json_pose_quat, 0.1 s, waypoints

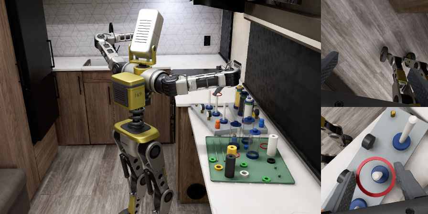R 490 -180 196, -14 47 -87, 96 29 0, 60. L 359 395 295, 0 0 -100, 0 -100 0, 110. Base. Camera -1020 -1314 862, 62 69 -38, 74 -67 -1
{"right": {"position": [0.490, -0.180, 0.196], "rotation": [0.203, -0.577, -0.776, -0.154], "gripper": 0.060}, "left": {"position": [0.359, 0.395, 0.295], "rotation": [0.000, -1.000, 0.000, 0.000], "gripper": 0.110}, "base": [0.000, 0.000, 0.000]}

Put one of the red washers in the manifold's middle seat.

{"right": {"position": [0.490, -0.179, 0.162], "rotation": [0.202, -0.581, -0.773, -0.155], "gripper": 0.051}, "left": {"position": [0.359, 0.395, 0.296]}}
